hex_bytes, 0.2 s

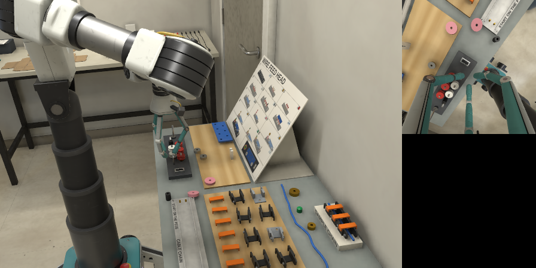R -138 632 1033, -3 100 1, -98 -2 -19, 27, tips 0 -20 199, 17 10 199, -17 10 200. Camera 715, -3 49 87, 100 5 0

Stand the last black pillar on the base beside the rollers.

95383B7F7804809822D8D800800800800800800800800800
